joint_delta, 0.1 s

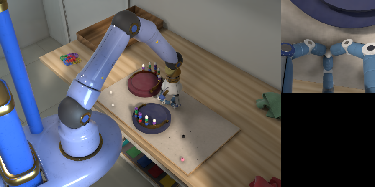R joints -20 45 -11 101 14 35 -88, 527 93 10, 1 0 -100, 3 100 0, 10, tips 0 -12 133, 11 7 133, -12 7 133. Torso joints 528. Base. Camera -158 -833 1141, 36 64 -68, 86 -50 -1

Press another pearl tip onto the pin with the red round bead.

R500502500500500499500490t500502497i496498496m504498496
